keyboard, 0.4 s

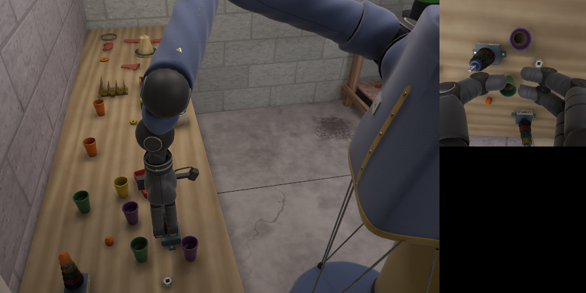R -127 672 579, -1 100 0, 19 0 -98, 18, tips 0 -21 158, 15 20 160, -15 19 160. Camera 1556, 0 60 80, 100 -1 0

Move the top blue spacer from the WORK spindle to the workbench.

> a4 r13 w57 x1 thumb 0 1 0 index 0 -1 0 middle 0 1 0
